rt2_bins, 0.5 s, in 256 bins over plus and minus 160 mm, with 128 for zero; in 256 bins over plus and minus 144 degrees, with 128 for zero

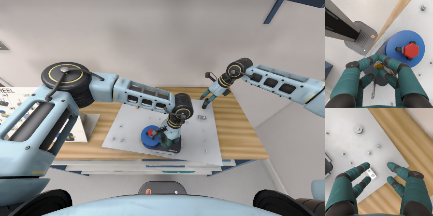R 552 -249 143, 20 21 -96, 70 -71 0, 37, tips 19 -27 131, 19 27 131, -19 27 131, -19 -27 131. L 321 -14 103, -13 23 -96, 85 52 0, 0, tips 19 6 130, 19 -7 131, -19 -5 130, -19 8 130. Base. Head 0 52. Camera 130 -2 586, 62 0 -78, 0 -100 0

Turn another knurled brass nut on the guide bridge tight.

0 128 128 128 128 128 128 170 128 128 128 128 128 128 128 128 128 128 128 128 136 131 123 128 128 87 255 128 128 128 128 128 128 128 128 128 128 128 128 128 128 128 128 128
